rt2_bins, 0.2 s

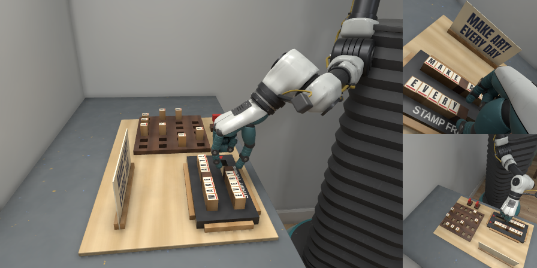R 530 -270 68, 4 -3 -100, 70 -72 4, 15, tips 15 25 125, 15 69 126, 7 42 71, -10 40 63, -22 40 57. Base. Camera 968 -14 387, -71 -54 -45, -62 79 3

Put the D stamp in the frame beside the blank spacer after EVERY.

0 125 113 135 128 128 128 215 128 128 128 128 128 128 128 128 129 128 128 129 128 128 129 128 128 128
